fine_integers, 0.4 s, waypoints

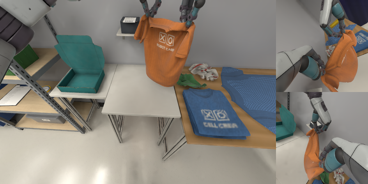R 678 -191 475, -6 0 -100, 98 21 -6, 0, tips 22 52 151, 29 71 154, 6 67 152. L 827 -55 475, 23 0 -97, -22 97 -6, 0, tips 23 -52 152, 31 -69 155, 6 -64 152. Base. Head 0 48. Camera 216 0 585, 67 0 -74, 0 -100 0
67758,-19133,47506,-19449,-24030,635,0,2216,5178,15113,2935,7132,15381,557,6732,15189,82678,-5471,47498,-3390,28965,-455,0,2257,-5214,15152,3065,-6930,15457,641,-6427,15216,0,0,0,5,8389

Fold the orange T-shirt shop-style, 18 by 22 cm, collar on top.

67303,-20844,47740,-20191,-23108,1023,0,2507,7296,14207,2895,5521,14765,594,6350,15013,84421,-10250,47786,-941,28404,-145,0,2505,-7411,14201,2911,-5090,14685,635,-6060,15004,3,23,0,3,8388
